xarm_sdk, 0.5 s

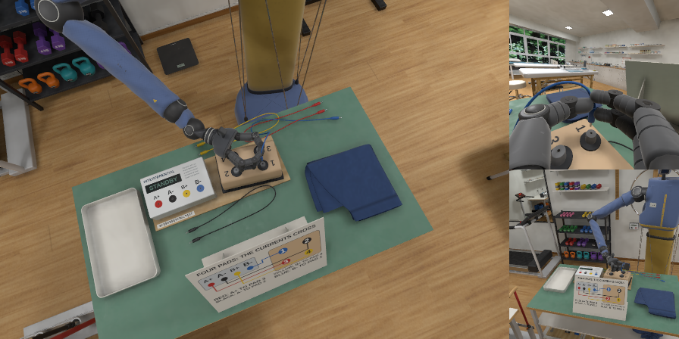R 716 -141 183, 49 87 0, 87 -49 3, 0, tips 0 -13 159, 15 3 160, -15 11 160. Base. Camera 1032 -166 1047, -30 0 -95, 9 100 -3
arm.set_servo_cartesian([716.1, -141.5, 182.8, 97.6, -88.1, 142.9])
arm.set_gripper_position(0)
arm.move_thumb(0.0, -12.7, 159.3)
arm.move_index(15.2, 3.2, 160.4)
arm.move_middle(-15.2, 10.6, 160.0)
base.move(0.0, 0.0, 0.0)

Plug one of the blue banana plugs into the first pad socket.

arm.set_servo_cartesian([719.7, -137.0, 170.8, 95.6, -86.8, 145.0])
arm.move_thumb(0.0, 4.2, 147.2)
arm.move_index(15.2, -9.1, 151.6)
arm.move_middle(-15.2, -4.6, 152.0)
base.move(0.0, -0.1, 0.0)
